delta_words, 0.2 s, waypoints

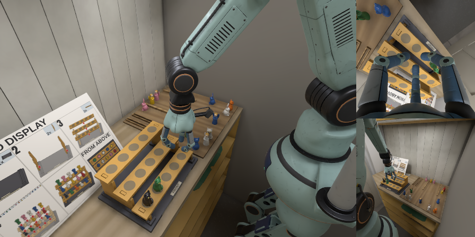R 2 480 471, -2 100 5, -29 4 -96, 27, tips 0 -22 146, 18 11 146, -18 11 146. Base. Camera 643, 0 62 78, 100 0 0

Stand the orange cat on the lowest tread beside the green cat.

R right 29 down 4 away 45 cw 5 tipright 1 open 1t500501500i501501500m499501500 B500500500
